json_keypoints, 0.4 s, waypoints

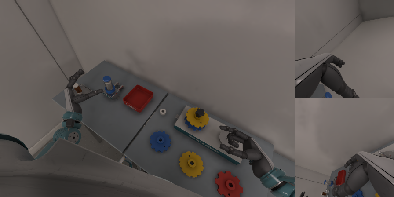R 332 -151 1108, 9 99 4, 94 -7 -34, 48, tips 15 3 124, 16 89 125, 6 44 75. L 364 376 1142, 92 -36 13, -31 -90 -29, 96, tips 15 12 123, 21 -106 124, 4 -106 125. Base. Head 21 54. Camera 90 26 1544, 55 21 -81, 35 -94 0
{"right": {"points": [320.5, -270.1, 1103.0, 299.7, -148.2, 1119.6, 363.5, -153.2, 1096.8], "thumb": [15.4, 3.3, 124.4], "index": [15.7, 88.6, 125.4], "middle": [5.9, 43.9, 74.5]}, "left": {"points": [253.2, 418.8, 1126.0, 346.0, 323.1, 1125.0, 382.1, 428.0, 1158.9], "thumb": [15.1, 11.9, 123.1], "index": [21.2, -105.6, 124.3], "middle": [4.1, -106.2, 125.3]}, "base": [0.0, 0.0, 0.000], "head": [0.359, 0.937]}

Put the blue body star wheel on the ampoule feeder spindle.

{"right": {"points": [321.3, -236.4, 1077.1, 304.7, -114.4, 1075.5, 356.0, -120.5, 1054.0], "thumb": [15.4, 12.1, 124.3], "index": [15.7, 79.5, 125.2], "middle": [5.9, 42.9, 74.5]}, "left": {"points": [253.3, 418.9, 1125.8, 346.0, 323.1, 1124.9, 382.1, 428.1, 1158.7]}}
